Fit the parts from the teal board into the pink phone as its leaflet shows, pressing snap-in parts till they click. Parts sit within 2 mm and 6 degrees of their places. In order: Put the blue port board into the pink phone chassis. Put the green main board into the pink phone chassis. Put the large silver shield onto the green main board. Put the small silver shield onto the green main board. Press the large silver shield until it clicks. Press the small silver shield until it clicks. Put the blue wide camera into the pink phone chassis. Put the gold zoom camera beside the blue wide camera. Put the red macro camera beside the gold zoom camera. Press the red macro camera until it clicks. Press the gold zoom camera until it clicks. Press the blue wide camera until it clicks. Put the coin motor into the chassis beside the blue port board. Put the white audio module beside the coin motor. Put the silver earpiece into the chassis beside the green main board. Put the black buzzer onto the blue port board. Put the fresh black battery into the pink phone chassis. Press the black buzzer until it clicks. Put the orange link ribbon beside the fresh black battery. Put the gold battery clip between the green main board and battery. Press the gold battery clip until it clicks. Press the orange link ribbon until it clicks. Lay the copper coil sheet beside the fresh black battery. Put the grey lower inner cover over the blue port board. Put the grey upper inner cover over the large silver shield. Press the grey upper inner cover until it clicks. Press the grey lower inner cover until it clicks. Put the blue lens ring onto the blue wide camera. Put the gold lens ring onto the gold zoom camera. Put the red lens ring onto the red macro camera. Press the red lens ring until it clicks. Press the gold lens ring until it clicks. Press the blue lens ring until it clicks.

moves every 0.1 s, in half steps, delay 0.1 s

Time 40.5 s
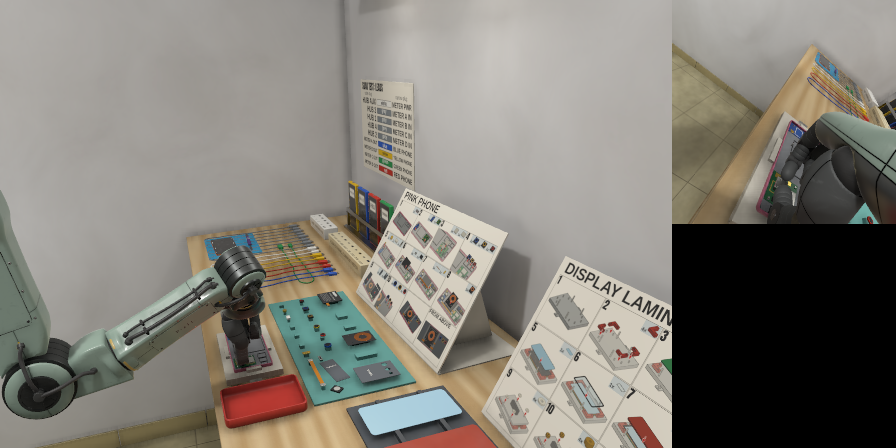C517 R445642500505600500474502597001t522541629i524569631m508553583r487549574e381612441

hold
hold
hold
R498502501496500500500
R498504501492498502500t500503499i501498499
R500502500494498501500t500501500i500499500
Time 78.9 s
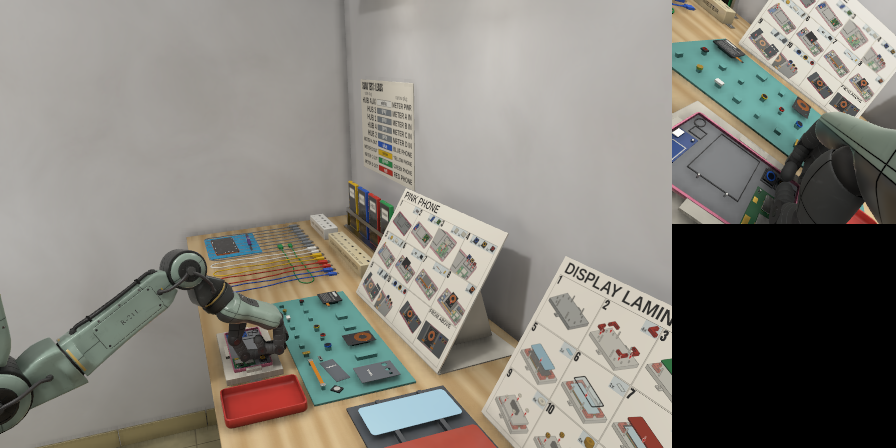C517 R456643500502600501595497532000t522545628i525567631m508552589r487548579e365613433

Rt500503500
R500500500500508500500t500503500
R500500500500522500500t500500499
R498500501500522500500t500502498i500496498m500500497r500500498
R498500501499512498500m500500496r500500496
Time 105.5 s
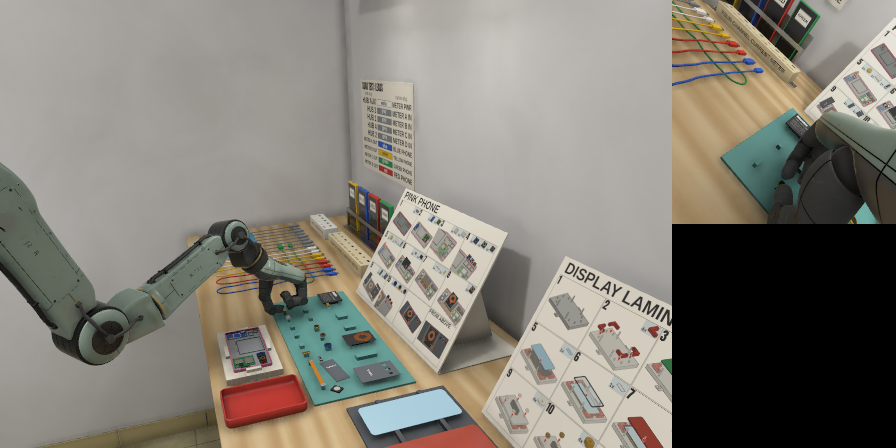C517 R463645556502600502584497554000t522543628i524570631m508552590r487548580e390606466

Ri501495500
Rt500499500i500499500
Rt500501498i500498498m500500498r500500498
Ri500499498m500500496r500500496
R500498500t500503499i500498499
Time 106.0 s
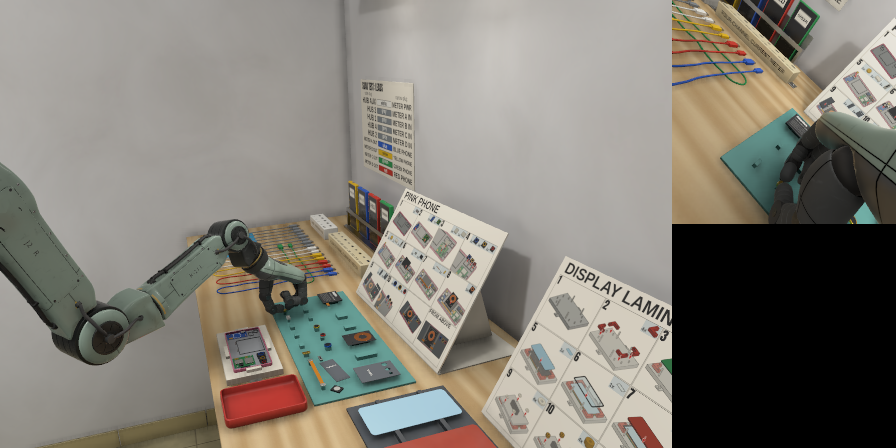C517 R463645556502600502584497554000t522544629i525567631m508552589r487548579e390606466

R500492500m500500496r500500497
R500486500m500500497r500501497
R500482500m500500497
R499486498
hold
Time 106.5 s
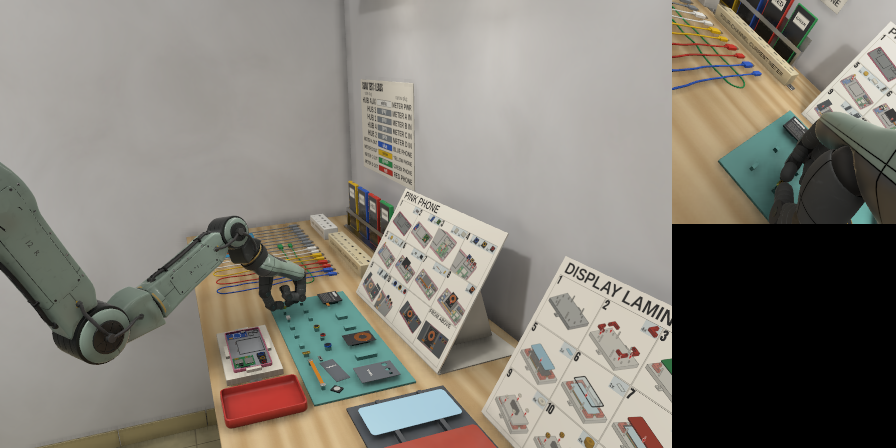C517 R463642556502600502584497554000t522545629i525567631m508552583r487549574e390605467

R500498500
hold
hold
R496490493499502498500
R491480485501506497500
R482480469502510496500
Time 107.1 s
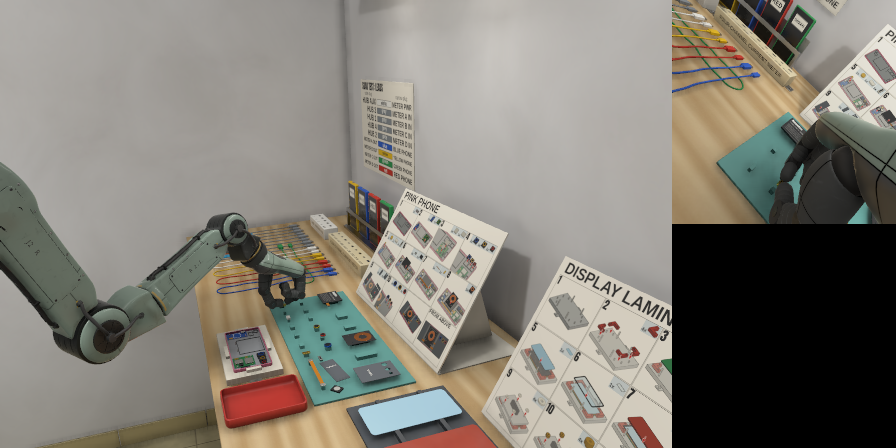C517 R462640556503600501585497553000t522545629i525567631m508552583r487549573e390606466

R475484454502512496500
R466490439504514495500
R462496432503516493500
R462504432501514495500
R466510439501514495500
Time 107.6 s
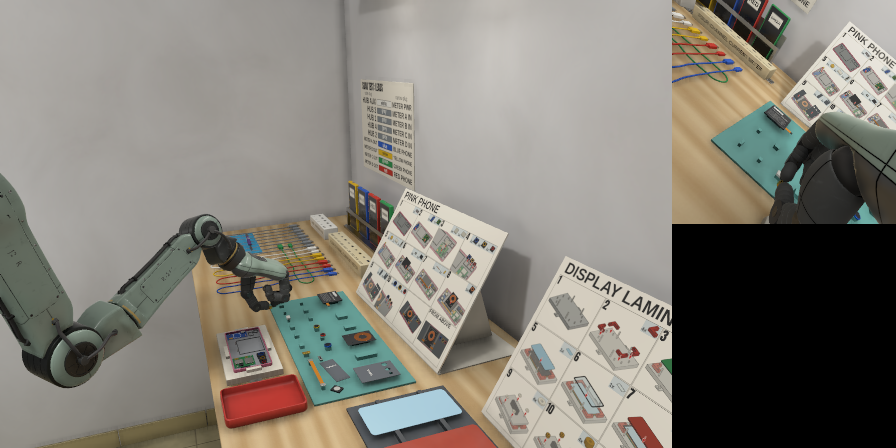C517 R455637542508600504590491542000t522545629i525567631m508552583r487549573e381610454

R474518453501512495500
R480524467500510496500
R489524481499506498500
R495520491500504500500
R499512498
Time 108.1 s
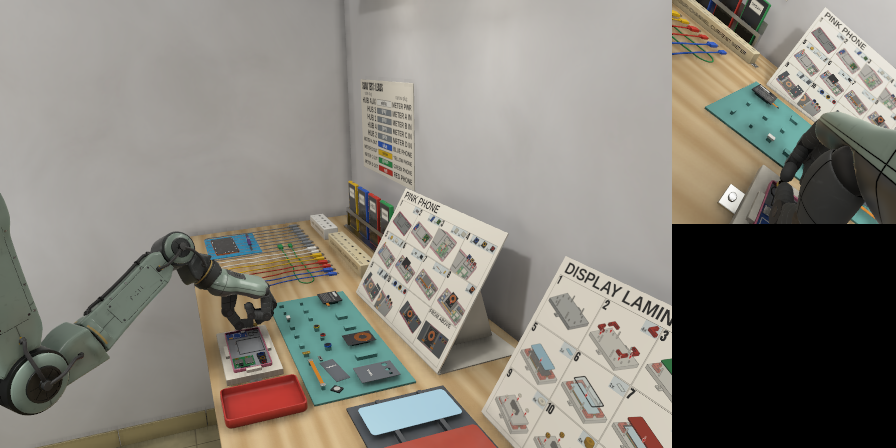C517 R448641531513599505593486533000t522545629i525567631m508552583r487549573e372612442

hold
hold
hold
R502502499497500499500
R502502499495500499500
R500502500
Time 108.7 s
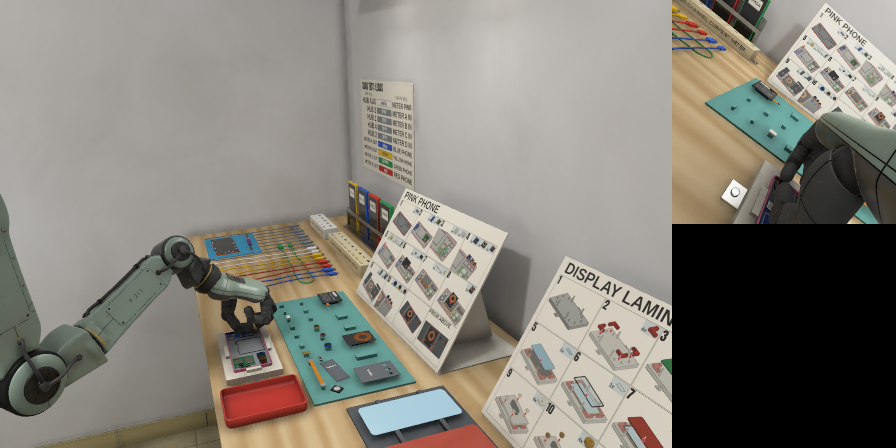C517 R448643530513599504594486532000t522545629i525567631m508552583r487549573e372612442

R500502500
R500502500
hold
hold
Rt501502499
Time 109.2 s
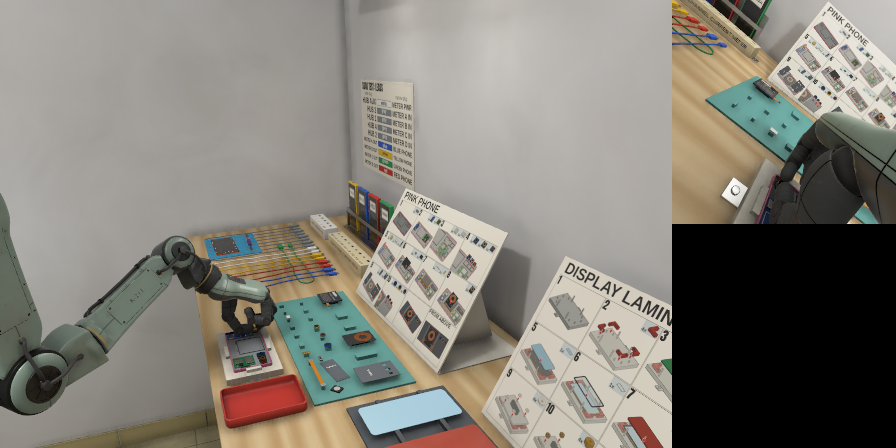C517 R448644530513599502594487532000t522545629i525567631m508552583r487549573e372612443

Rt500501500i500499500
Rt500499500i500501500
hold
Rt500498500i500502500
Rt500499500i500502500m500500503r500499503
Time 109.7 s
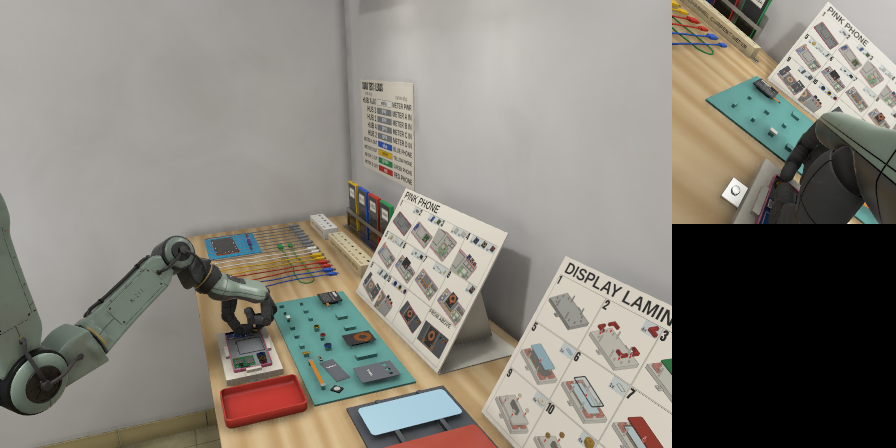C517 R448644530513599502594487532000t522544629i525568631m508552583r487549573e372612443

hold
R500496500
R500490500m500500502r500500501
R501484497m500500502r500500502
R502482496m500500503r500500502
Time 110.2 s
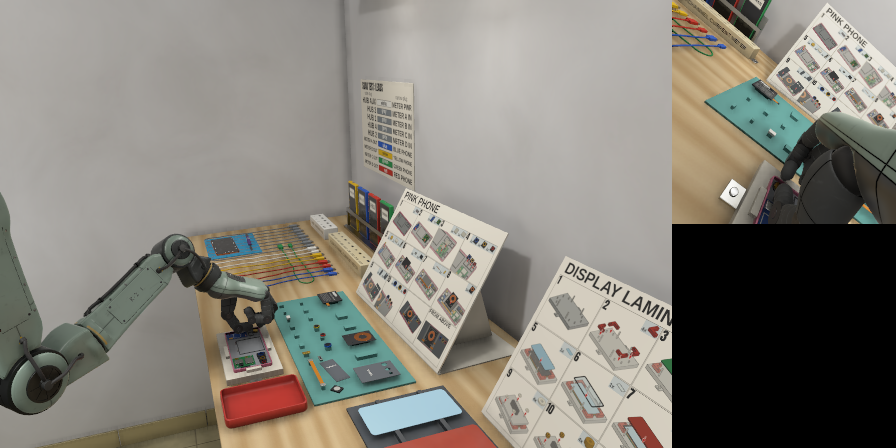C517 R448642530513599502594487532000t522543629i525570631m508552586r487548577e373612443

R501480495r500500502
R501482495m500500502
R501490497r500500501
hold
hold
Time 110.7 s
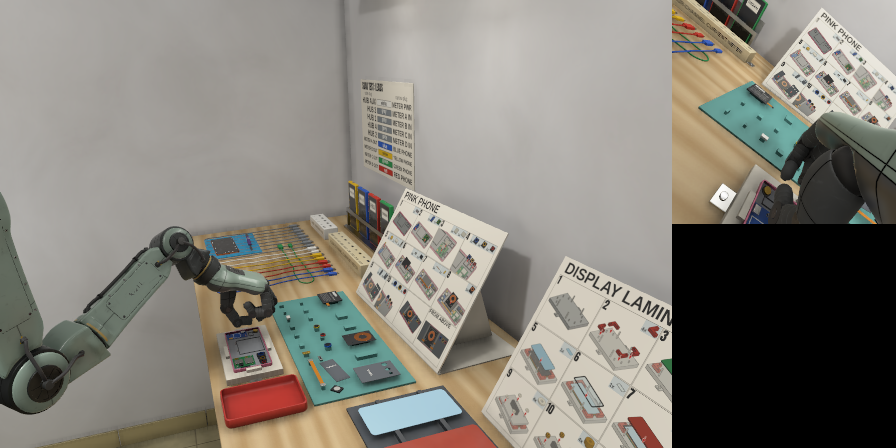C517 R449638529513599502594487532000t522543629i525570631m508552589r487548579e373612443

hold
R510496508t500497500i499503500
R520492518499504503500
R533492532499506505500t500498500
R542496543500508507500
R547500547500508507500
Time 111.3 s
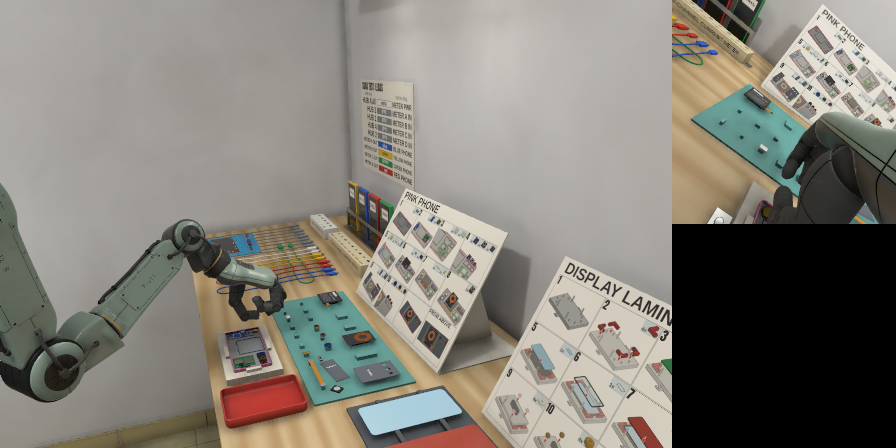C517 R454637534511599502595489529003t522540629i524572631m508552589r487548579e377611449

R548502548500508507500
R544508542500508507500
R533514532500506507500
R519518519500504504500
R510518508
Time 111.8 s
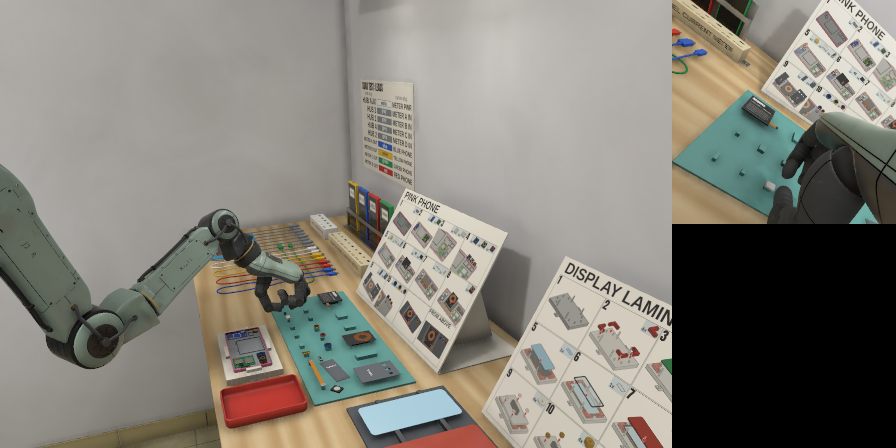C517 R465639545503600500597497523003t522540629i524573631m508552589r487548579e388607465

R504510502502502499500
R500502500
hold
hold
R499508498
R499516498
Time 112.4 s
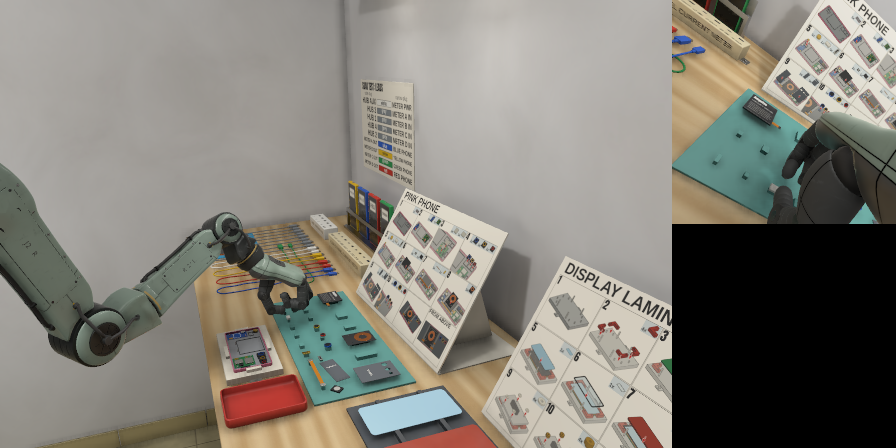C517 R465641546503600501598497521003t522540629i524573631m508552589r487548579e389606466

R500518500
R500514500
R499508498
hold
hold
